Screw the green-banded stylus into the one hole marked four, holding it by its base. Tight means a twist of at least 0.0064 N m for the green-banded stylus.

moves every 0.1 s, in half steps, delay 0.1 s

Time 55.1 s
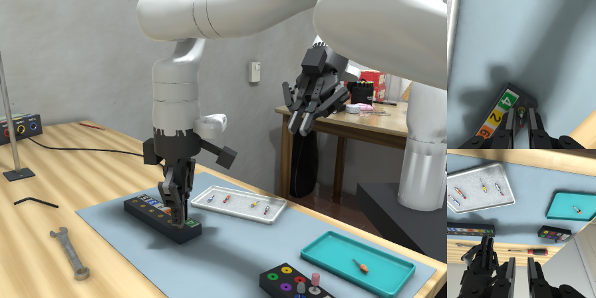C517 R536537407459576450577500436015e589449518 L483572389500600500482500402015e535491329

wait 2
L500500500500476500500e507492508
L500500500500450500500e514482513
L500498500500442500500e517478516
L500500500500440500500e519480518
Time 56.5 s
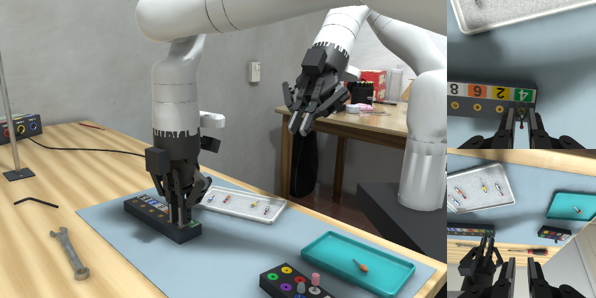C517 R536537407459576450577500436015e589450518 L483572389500600500584500446015e545482342

L500500498500448500500
L502502500500448500500
L500500502500448500500
L500500500500448500500
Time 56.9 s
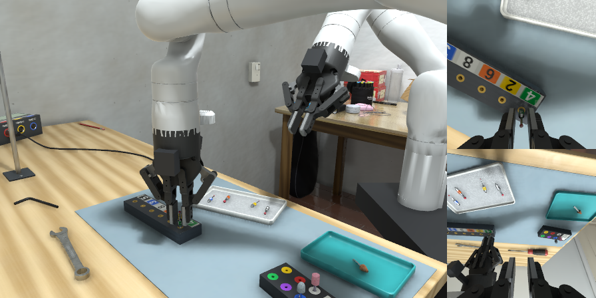C517 R536537407459576450577500436015e589450518 L483572389500600500599500485015e547482344

L500502498500448500500
L500502500500448500500
L500498502500448500500
L500500500500448500500
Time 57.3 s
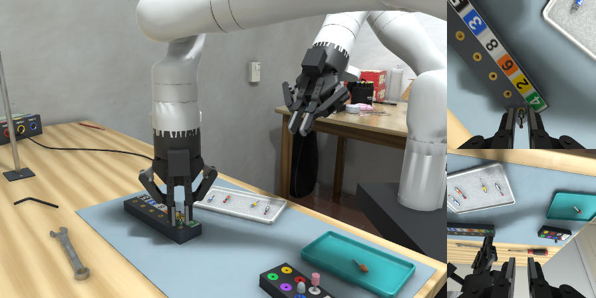C517 R536537407459576450577500436015e589450518 L483572389500600500597500525015e547481345

L500502500500448500500
L500500500500448500500
L500498500500448500500
L500500500500448500500
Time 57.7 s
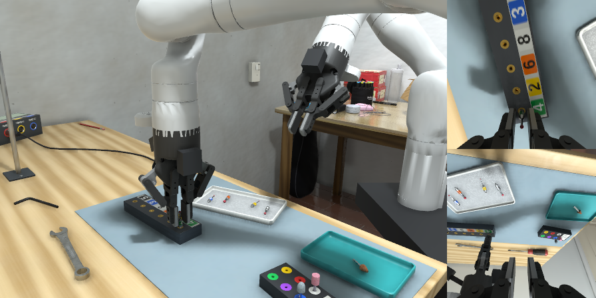C517 R536537407459576450577500436015e589450518 L483572389500600500579500562015e548481346

L500500500500448500500
L500500500498448500500
L500500500498448500500
L500502500500448500500
